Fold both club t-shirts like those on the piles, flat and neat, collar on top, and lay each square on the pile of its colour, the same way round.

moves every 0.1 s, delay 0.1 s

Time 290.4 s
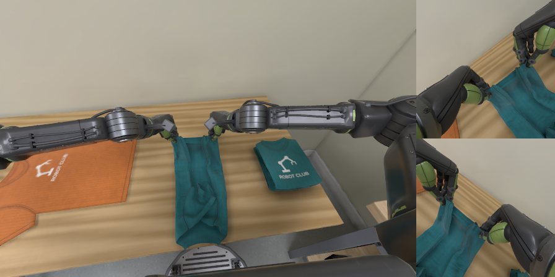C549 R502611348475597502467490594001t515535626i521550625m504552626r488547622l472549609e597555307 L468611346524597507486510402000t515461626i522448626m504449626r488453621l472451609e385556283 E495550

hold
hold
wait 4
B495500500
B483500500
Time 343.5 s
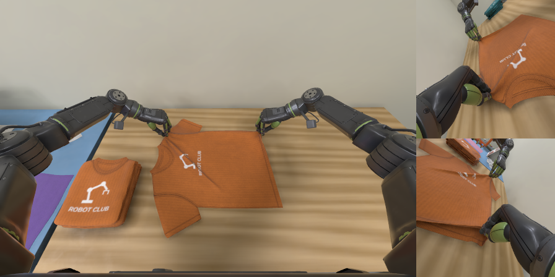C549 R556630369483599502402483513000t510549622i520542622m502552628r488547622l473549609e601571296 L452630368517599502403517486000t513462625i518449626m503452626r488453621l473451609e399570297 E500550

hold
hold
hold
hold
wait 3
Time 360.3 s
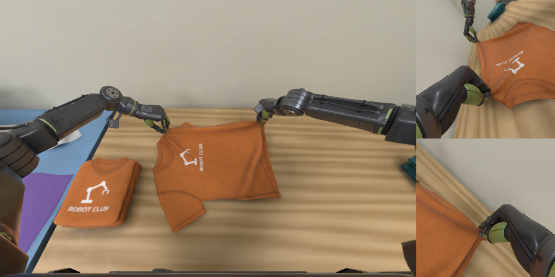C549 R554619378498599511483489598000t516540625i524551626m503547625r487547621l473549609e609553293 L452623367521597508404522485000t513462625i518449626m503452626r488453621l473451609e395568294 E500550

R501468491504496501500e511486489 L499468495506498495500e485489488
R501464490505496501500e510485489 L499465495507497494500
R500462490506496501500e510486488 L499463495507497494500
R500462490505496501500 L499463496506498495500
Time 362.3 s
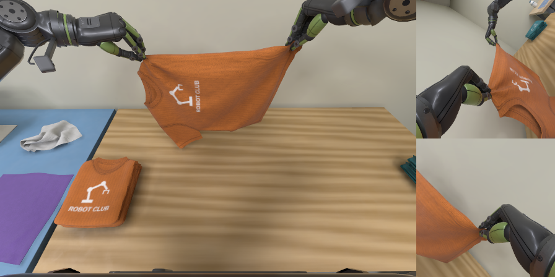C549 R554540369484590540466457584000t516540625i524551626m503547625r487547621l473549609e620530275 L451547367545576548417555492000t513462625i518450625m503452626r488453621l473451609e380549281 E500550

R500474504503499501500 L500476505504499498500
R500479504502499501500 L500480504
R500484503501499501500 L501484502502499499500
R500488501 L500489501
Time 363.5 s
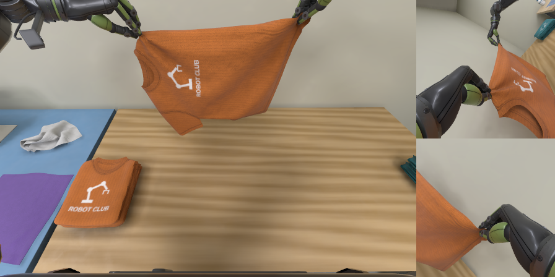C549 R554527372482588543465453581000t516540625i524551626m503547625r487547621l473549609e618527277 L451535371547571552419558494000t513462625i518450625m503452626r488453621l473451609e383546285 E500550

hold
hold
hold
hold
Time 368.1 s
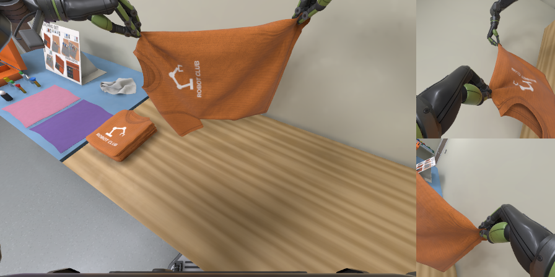C549 R554527372482588543465453581000t516540625i524551626m503547625r487547621l473549609e618527277 L452535371547571552419558494000t514459624i520454624m503451626r488453621l473451609e383546285 E500550

hold
R500499502 L500499502
R500500508 L500500507501499500500
R500501516 L500502514502498499500
R500502523501499501500 L500503520503498499500
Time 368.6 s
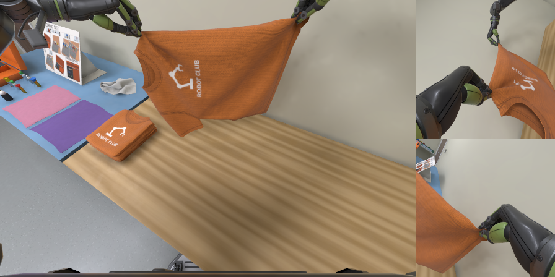C549 R554527375482588543465453581000t516540625i524551626m503547625r487547621l473549609e617527279 L452535373546571553419558493000t514459624i520454624m503451626r488453621l473451609e384546286 E500550

R500503527 L500503523504497499500
R500503528502500500500 L500502524504497499500
R500501527502500500500 L500502524504497499500
R500502527 L500503523504497499500
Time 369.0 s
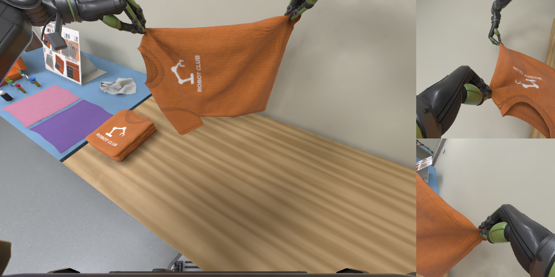C549 R554529387481588544464452580000t516540625i524551626m503547625r487547621l473549609e612527285 L451537384545567559420560493000t514459624i520454624m503451626r488453621l473451609e388548291 E500550

R500502526501499501500 L500503523504497499500e515501512
R500502524502499501500e483501517 L499502521504497499500
R500501518 L500501515
R500500510 L500500509502498500500
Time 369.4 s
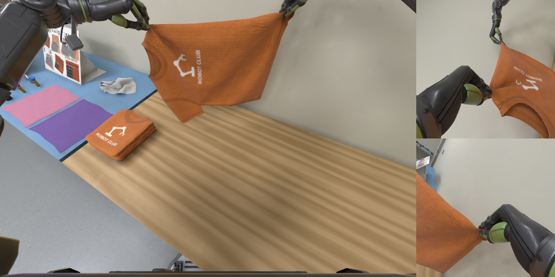C549 R554530398479587545464450579000t516540625i524551626m503547625r487547621l473549609e605528292 L451538394544563564421561493000t514459624i520454624m503451626r488453621l473451609e394548296 E500550

R501503502 L500503502501499500500
R500504496 L500504496
R500510491 L500509491500501500500
R501516487 L500515487499501501500
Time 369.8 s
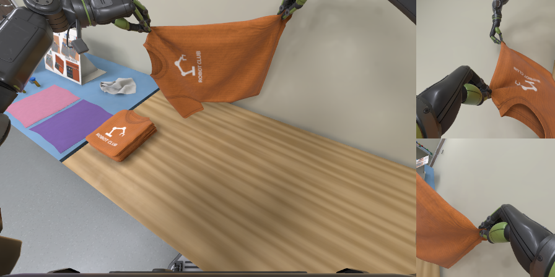C549 R554532399479587546464450579000t516540625i524551626m503547625r487547621l473549609e604529294 L451540395543563565421561494000t514459624i520454624m503451626r488453621l473451609e395549297 E500550

R501521483499500499500 L501521483497501501500
R501524479498499499500 L501524479497501501500
R500524477497499499500 L501525476497501502500
R500524475496499498500e513504487 L500524475496501502500
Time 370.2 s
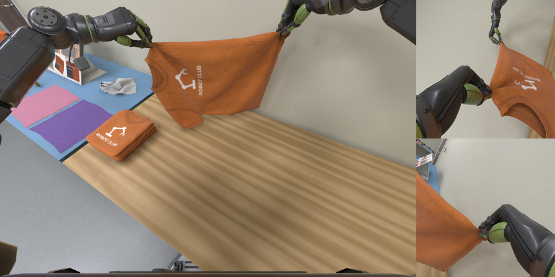C549 R554542392480588544463452579000t516540625i524551626m503547625r487547621l473549609e610532289 L451550388543566562420559492000t513459624i520454624m503451626r488453621l473451609e389554292 E500550

R500525474495499498500 L501523474496502502500
R501524474496498498500 L501523473496502501500
R501523473496498498500 L501523473496502501500e486505481
R501523473496499498500 L501523473496501502500e487502482
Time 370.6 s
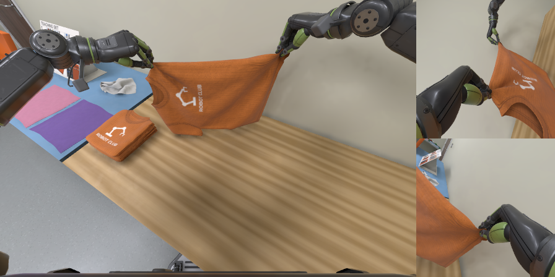C549 R555553381482591539460458581000t516540625i524551626m503547625r487547621l473549609e616535283 L452561377543570557418557491000t513459624i520454624m503451626r488453621l473451609e383558284 E500550

R501523472496499499500 L501522472496501502500e488502482
R500523472496498499500 L501522471496502502500
R500522472496498498500 L501521471496502501500
R501522472496499498500 L501522472496501501500
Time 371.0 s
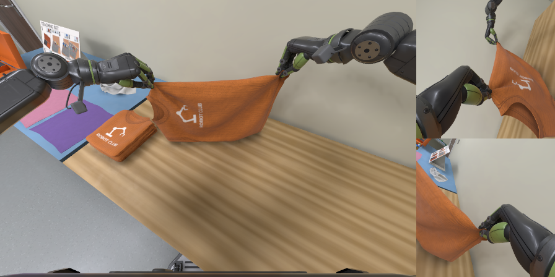C549 R555564370484593533458463583000t516540625i524551626m503547625r487547621l473549609e622539276 L452572365542575552417554489000t513459624i520454624m503451626r488453621l473451609e377559276 E500550

R501522472495499498500 L501522472496501502500
R501523472495499498500 L501522472496502502500
R500523472496499498500 L501522473496502502500
R500523473496498498500 L501523473496501502500
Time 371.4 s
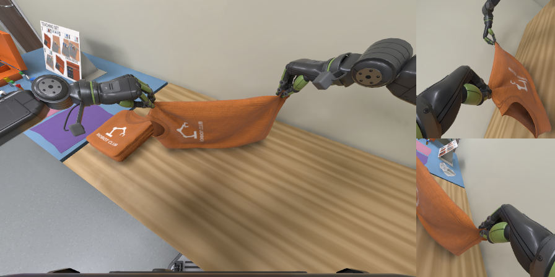C549 R556574358486595527456470584000t516540625i524551626m503547625r487547621l473549609e626542270 L453582353541578547415552488000t513459624i520454624m503451626r488453621l473451609e373561268 E500550

R500523474495499498500 L501523473496501502500
R501523474494499497500 L501524473496501502500
R501524474493499496500 L501524474496501502500
R500524475494499496500 L501523474495502502500
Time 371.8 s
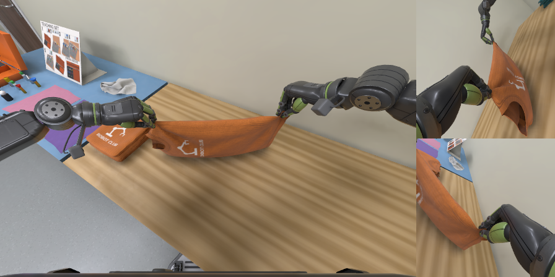C549 R556585346490598519453478586000t516540625i524551626m503547625r487547621l473549609e628545264 L453593342539582541414548486000t513459624i520454624m503451626r488453621l473451609e370561261 E500550

R500524475494499497500 L501524474495502502500e496497489
R500525474494499497500 L501524474496501502500
R501524475494500497500e502500492 L501523475496501502500
R501524474493500496500e502502495 L501524474495501502500
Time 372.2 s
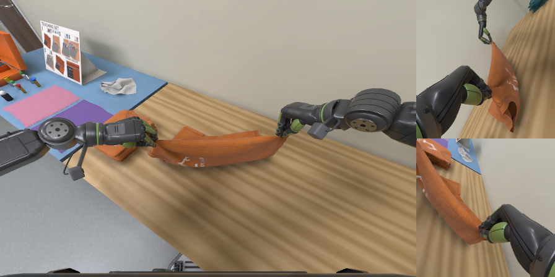C549 R556596335494599511451488587000t516540625i524551626m503547625r487547621l473549609e630547260 L454603331537586535412545484000t513459624i520454624m503451626r488453621l473451609e369560256 E500550

R500523475493499496500e502503495 L501524474495501502500
R500524475494499497500 L501523474496501502500
R500524474494499497500 L502524473496502502500
R500524473494499496500 L501523473496502502500
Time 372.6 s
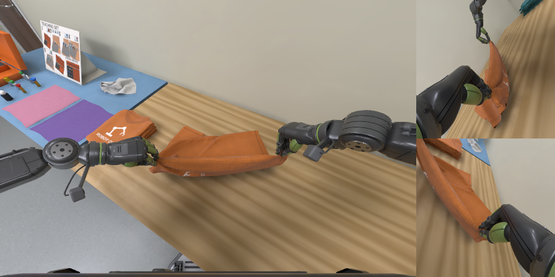C549 R557606325500600501450499587000t516540625i524551626m503547625r487547621l473549609e631548258 L454614320535589529410541483000t513459624i520454624m503451626r488453621l473451609e368560252 E500550

R501524474494499496500 L501523474496501502500
R501524474493500497500 L501523474495501502500
R500523475493501497500 L501522474495502502500
R500522475493502496500 L501522474494502503500
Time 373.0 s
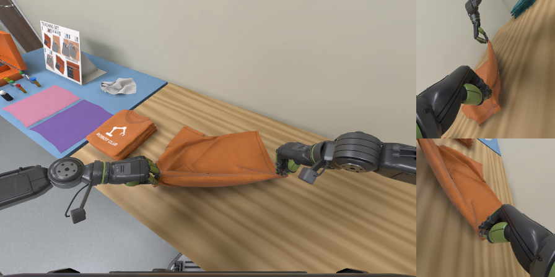C549 R557617313505600492450510586000t516540625i524551626m503547625r487547621l473549609e631551256 L455625309533592522409537482000t513459624i520454624m503451626r488453621l473451609e367561249 E500550

R500519478494502496500 L501518478495502503500
R500515482495501497500 L501514482496502502500
R500510488496501498500 L501509488497501501500
R500506492 L500506492498501501500
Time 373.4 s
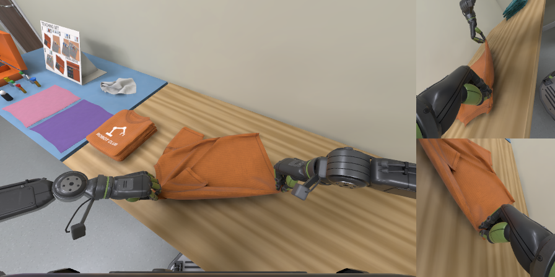C549 R558625304510598483453519586000t516540625i524551626m503547625r487547621l473549609e631552257 L455633300530594515407533482000t513459624i520454624m503451626r488453621l473451609e367562248 E500550

hold
L500500499
hold
hold
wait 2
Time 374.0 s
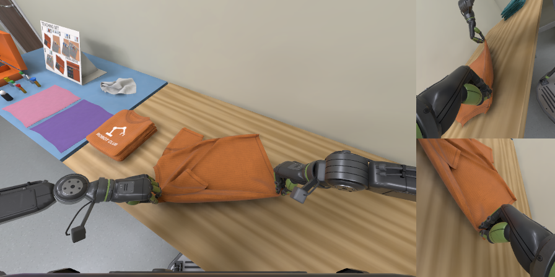C549 R558626303510598482453520586000t516540625i524551626m503547625r487547621l473549609e631553257 L455634298530595513407532482000t513459624i520454624m503451626r488453621l473451609e367562248 E500550

R500499500 L500499501
hold
hold
R500500500
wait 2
R500499502499501500500 L500500500499500500500
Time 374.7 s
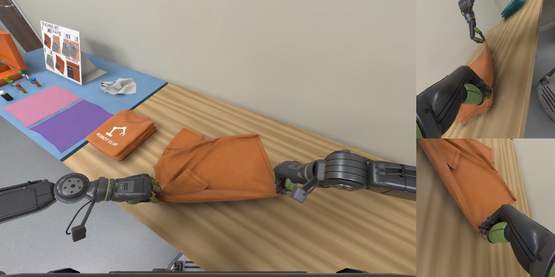C549 R558626303510598482453520586000t516540625i524551626m503547625r487547621l473549609e631553258 L455634299530595513407532482000t513459624i520454624m503451626r488453621l473451609e367562248 E500550

R500500506498502499500 L500500501498500500500
R500502510497504498500 L500500502497499501500
R501503513497505498500 L499501503497500502500
R501504514497505499500 L499502503497500502500
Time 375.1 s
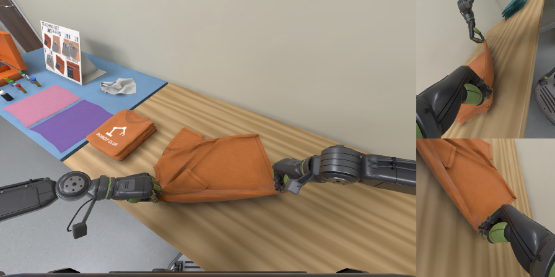C549 R558627307511597478457524587000t516540625i524551626m503547625r487547621l473549609e630553261 L455634300529595510407531481000t513459624i520454624m503451626r488453621l473451609e367562249 E500550

R500505514497505499500 L499502504497500502500
R500506513496504498500e492499519 L499502503497500501500
R500507513496504498500e492497519 L499502503497500501500
R500508512497505499500 L500503503496500502500
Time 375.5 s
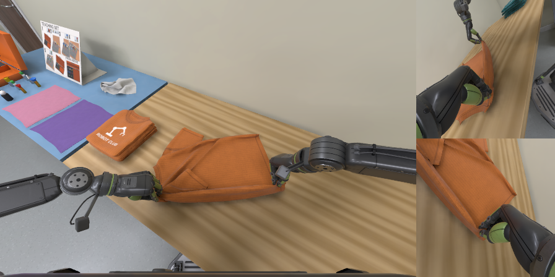C549 R558630312511595472464530588000t516540625i524551626m503547625r487547621l473549609e627553269 L455636301527596506406528479000t513459624i520454624m503451626r488453621l473451609e368564251 E500550

R500509512497505499500 L500504503496500502500
R500510512497504498500 L500504503497500501500
R500511511497504498500 L499504503497500501500
R499509508498504499500 L500503503498500501500
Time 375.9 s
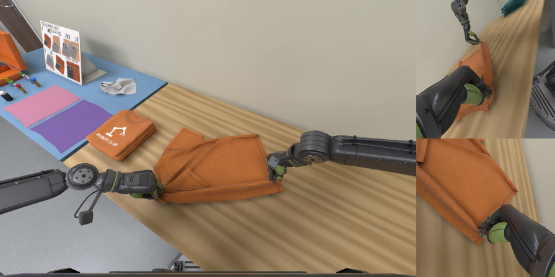C549 R558634318511594467471535589000t516540625i524551626m503547625r487547621l473549609e623554275 L454638302525597501406525478000t513459624i520454624m503451626r488453621l473451609e369565254 E500550

R500506505499503500500 L500502502498500501500e502500507
R500503502 L500501500
R500501500500500500500
hold
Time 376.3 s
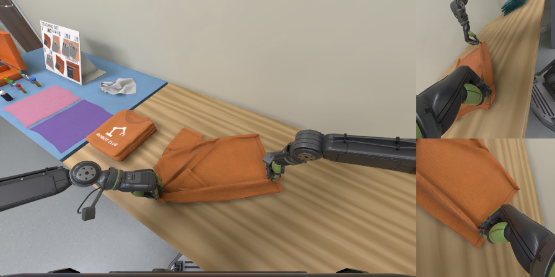C549 R557637320510593464474537589000t516540625i524551626m503547625r487547621l473549609e621555278 L454639303524597498405523477000t513459624i520454624m503451626r488453621l473451609e370566256 E500550

hold
R501500501503501501500i495483493 L499499500501500501500i499512494
R501501502506501501500t501518492i496491496m501501498r500506501l498505500 L498500500501500502500t504484493i500501499m502502497r499494501l499494501
R501502502508501502500t500498498i498505499m500514500r499514501l498512501 L498500499501500503500t502503499i501490502m500489500r499486501l498487501
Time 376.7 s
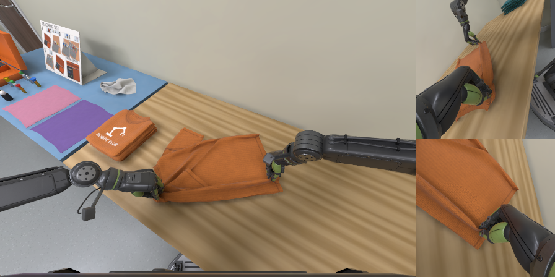C549 R558637320510594467474534590000t515540625i523551626m503547625r487547621l473549609e622555278 L454639303523597499405522478000t513459624i520454624m503451626r488453621l473451609e370566256 E500550

R500502503509501503500t500484500i499516501m500520502r500523502l499521500 L497499499501500503500t502516500i501478501m500478501r499479501l499480501
R501502504510502503500t500480500i499518499m501515500r500517500l501518500 L496499500501500504500t501521501i501480500m501483499r500484500l501482500
R501502505511502503500i499516499m501513500r501510499 L496499500501500504500t500516501i500485499m501488499r501492499l501489499
R501501506510502502500t500493500i499506499m500506499r501504499l501505499 L496499500501500503500i500494500m501497499r501495499l501495499
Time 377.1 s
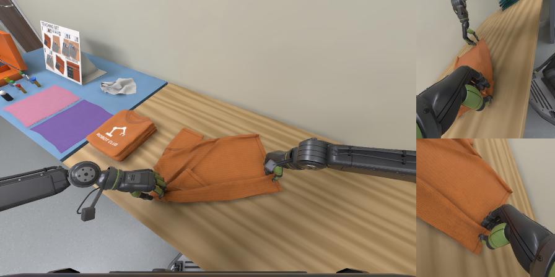C549 R558639323505598480475521595025t515526624i521567626m504565625r487569623l472569610e624557275 L452639304518598500404518478026t515474624i522433625m504431626r487433622l472430610e369565256 E500550

R501501507510501502500t500499500i500501500 L495499500501499503500t500501500
R500501508510501503500r500501500 L494499500501498504500
R501501509510502503500l500501500 L494499500501498504500
R501500508509502502500 L495499499501499503500
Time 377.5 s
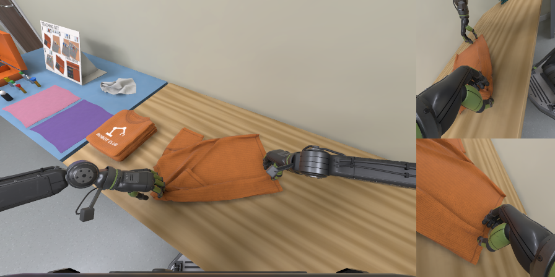C549 R558640327501600494477506597032t515523624i521570626m504571625r488571622l472572609e625559271 L450639304513599501404513476032t515477624i521430625m504430625r488429622l472428609e369564256 E500550

R501500506508501501500 L495498499501499502500
R500495504 L496495500501498502500
R499490501 L498491500500497501500
R499482501 L499484501500495501500
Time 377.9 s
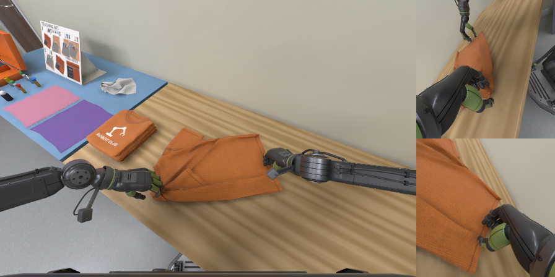C549 R558639330500600503478497598032t515523624i521570626m504571625r487571622l472573609e625561270 L448638304510599503404510474032t515477624i521430626m504430625r488429622l472428609e368562254 E500550

R500478503e502489499 L499478502500493501500
R501479506500501500500e501489501 L501478502499491502500
R500482508499501500500e500491503 L504483503499490502500
R499484512e497493507 L507486506499490502500
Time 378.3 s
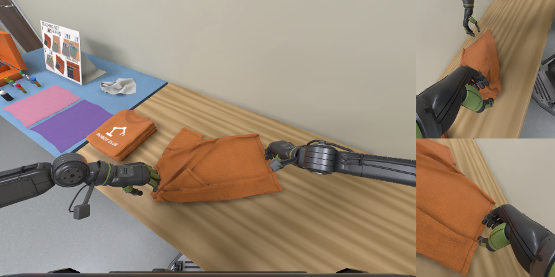C549 R558631332500600503479497598032t515523624i521570626m504571625r487571622l472573609e626558270 L448630305508600503407508463032t515477624i521430626m504430625r488429622l472428609e368559252 E500550

R499486516498501500500 L511488508499490502500
R499488519 L516489510499490502500
R498489523498501499500 L520490512499489502500
R499491527498501499500 L523491515499489502500
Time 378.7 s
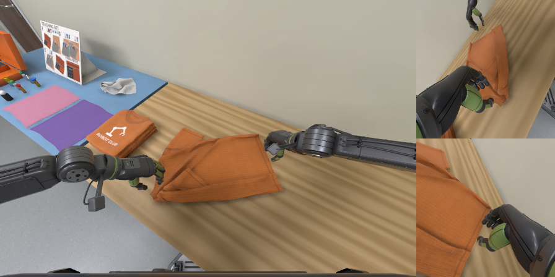C549 R557625340500600500480499598032t515523624i521570626m504571625r487571622l472573609e624555273 L453625309504600502414504450032t515477624i521430626m504430625r488429622l472428609e369560256 E500550

R499492529498501500500 L526492516499490502500
R498493531499501500500 L529494517499490501500e518511537
R498495530499501500500 L529496516499490501500
R499497523 L523497512500493501500
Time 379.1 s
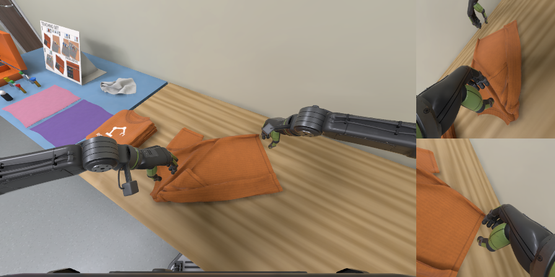C549 R556623353500600497481503598032t515523624i521570626m504571625r487571622l472573609e619553281 L465622317501600500422501437032t515477624i521430626m504430625r488429622l472428609e375565270 E500550

R499497514e492495511 L515498507500496501500
R499498506e495496506 L507498502
R500498501500500499500e498498503 L502499499500499500500
Re499500501 L500499499
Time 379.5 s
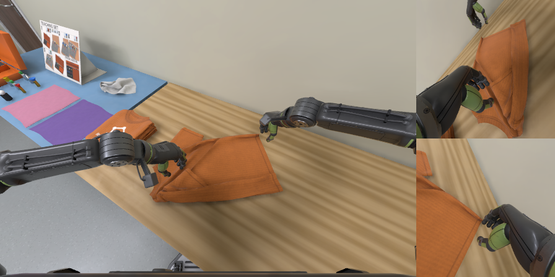C549 R556622358500600497482503598032t515523624i521570626m504571625r487571622l472573609e616551286 L470622320500600500426500433032t515477624i521430626m504430625r488429622l472428609e380568278 E500550

hold
hold
hold
hold
L499499498
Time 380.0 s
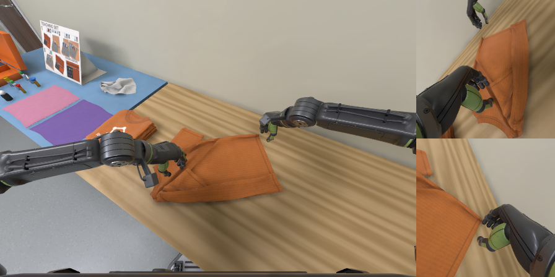C549 R556622358501600497482504598032t515523624i521570626m504571625r487571622l472573609e616551286 L470622320500600500426500433032t515477624i521430626m504430625r488429622l472428609e380568278 E500550

L499500498
hold
hold
hold
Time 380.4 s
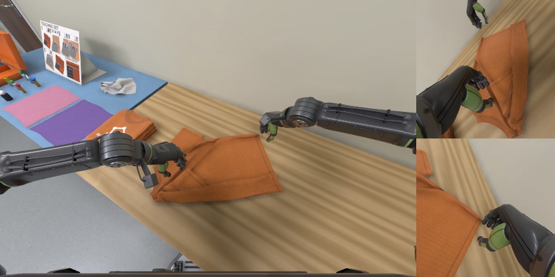C549 R556622358501600497482504598032t515523624i521570626m504571625r487571622l472573609e616551286 L470622319500600500426500433032t515477624i521430626m504430625r488429622l472428609e380568278 E500550

R498501503t500498500i500502500m500502500r500502500l500502500 L502500500
R497503507 L505502501500499500500
R496505511499500500500 L508505502500498500500
R495506513 L509506503500497500500
R493506515 L510506503500497500500
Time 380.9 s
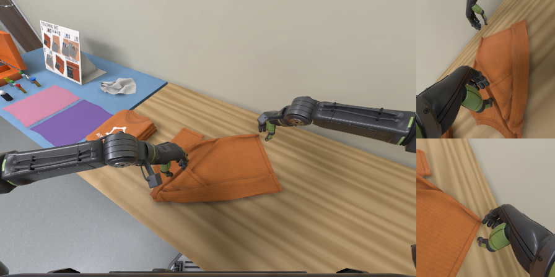C549 R555624362501600496482504598036t515522624i521572626m504572625r487573622l472575609e614552289 L472623320500600500427500432032t515477624i521430626m504430625r488429622l472428609e382570280 E500550

R494506515500500500500 L510506503500497501500
R494506514499500500500 L510507503500497501500
R494507514 L510507503500497500500
R494506515 L510506503500498500500
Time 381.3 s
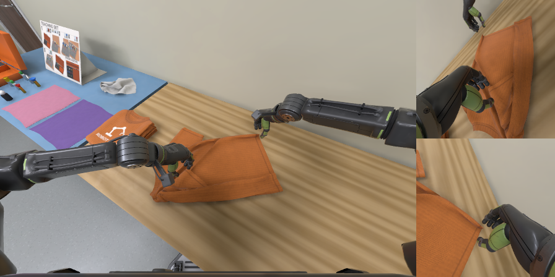C549 R552627368501600494482506598036t515521624i521572626m504572625r487573622l472575609e608554294 L476627322499600499430499428032t515477624i521430626m504430625r488429622l472428609e386573284 E500550

R494506514500500500500 L510506503500498500500
R495505511499500499500 L508505502500498500500
R497503508 L506503501500498500500
R498500504 L503501501
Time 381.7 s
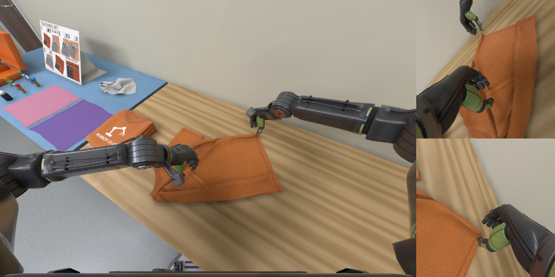C549 R550630374501600493482507598036t515521624i521572626m504572625r487573622l472575609e603556298 L480630323499600499433499426032t515477624i521430626m504430625r488429622l472428609e390577287 E500550

hold
hold
R500499499
hold
R501501499 L501501499
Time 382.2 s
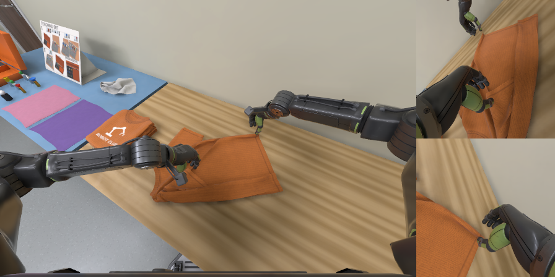C549 R549630375502600493482507598036t515521624i521572626m504572625r487573622l472575609e602556299 L481630324499600499433499425032t515477624i521430626m504430625r488429622l472428609e391577287 E500550

R501504498 L501503498
R502507496 L502505498
R502509496 L503507498
R501510496 L503508498
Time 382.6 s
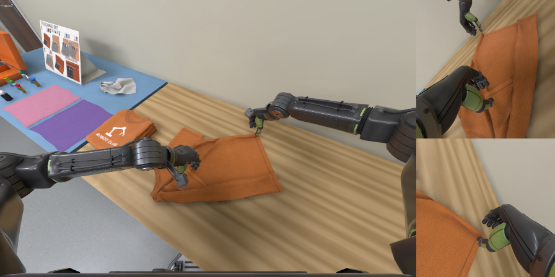C549 R550632375502600493482507598036t515521624i521572626m504572625r487573622l472575609e602557299 L482632324499600499433499425032t515477624i521430626m504430625r488429622l472428609e392578287 E500550

R501510497e498503501 L503508498
R501509497e498502501 L502508499
R500509498 L501509499
R500510498 L500510499
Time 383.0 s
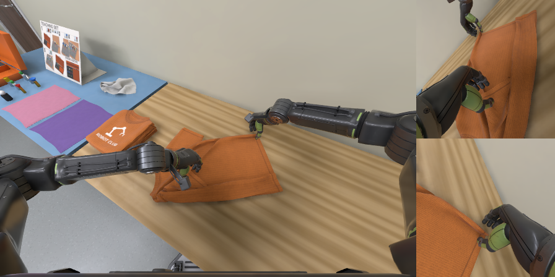C549 R550637374502600493482507598036t515521624i521572626m504572625r487573622l472575609e602559299 L483636324499600499433499426032t515477624i521430626m504430625r488429622l472428609e393581287 E500550

R500510499 L500509499
R500507499 L500507499
R499505499 L500506499
hold
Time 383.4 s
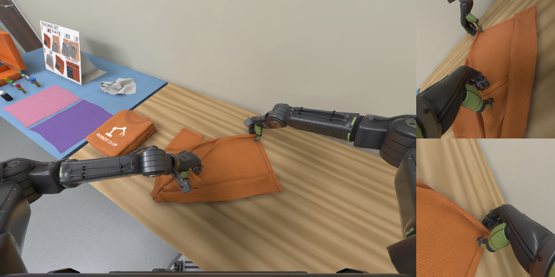C549 R550642374502600493482507598036t515521624i521572626m504572625r487573622l472575609e601562299 L483640324499600499433498425032t515477624i521430626m504430625r488429622l472428609e393583287 E500550

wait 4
Ri500501500
hold
hold
R500501497t500505500i500496500m500495500r500494500l500495500 L499499499t500495500i500505500m500505500r500505500l500505500
L498499498
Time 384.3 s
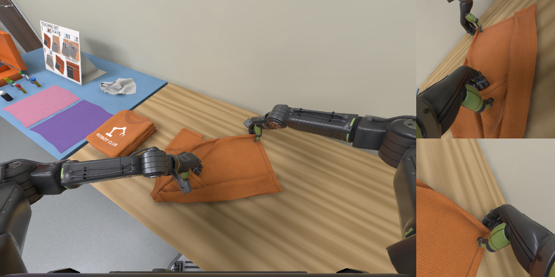C549 R550642374501600494482507598036t515521624i521572625m504572625r487573622l472575609e601562299 L483641324499600499433499426032t515477624i521430626m504430625r488429622l472428609e394584287 E500550

R500501496r500494500l500495500 Lt500495500i500506500m500505500r500505500l500505500
R501501495t500504500i500495500m500495500r500494500l500495500 L499499498t500496500i500506500m500505500r500505500l500505500
R501501495t500503500r500494500l500495500 L499499497t500496500i500506500m500505500r500505500l500505500
R501501495t500503500i500495500m500495500r500494500l500495500 L498499497t500496500i500506500m500505500r500505500l500506500
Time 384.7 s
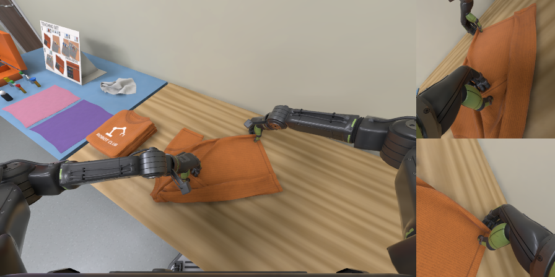C549 R550642373501600494482506598025t515527624i521568625m504566625r487565622l472568609e601562299 L482641323499600499433499426019t515471624i521438626m504437625r488436622l472435609e393583286 E500550

R501501495t500504500i500495500m500495500r500494500l500495500 L498499498t500496500i500506500m500505500r500505500l500506500
R501501495i500495500m500495500r500494500l500495500 L498499498t500496500i500506500m500505500r500505500l500506500
R501501495t500504500i500495500m500495500r500494500l500495500 Lt500496500i500506500m500505500r500505500l501506500
R501501495t500504500i500494500m500495500r500494499l501495500 L499499498t500495500i500506500m500505500r500505500l501506500
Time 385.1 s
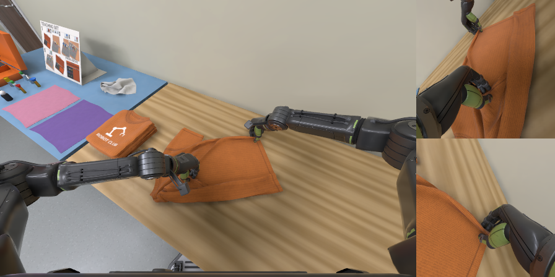C549 R551642372501600494482506598015t515531624i521563626m504560625r487557622l472561609e602562298 L482641322499600499433499426007t515466624i521445626m504443626r487442622l472442609e392583285 E500550

R501501496t500504500i500494500m500495500r500494499l501495500 L499498497t500495500i500507499m500505500r500505500l500506500
R501501496t500504500i500494500m500495500r500494500l500495500 L498498497t500495500i500506498m500506500r500505500l500506500
R501501496t500504500i500493500m500495500r500495500l500495500 Lt500495500m500506500r500505500
Rt500505500i500493500m500495500r500496500l500495500 Lt500493500m500506500r500506500
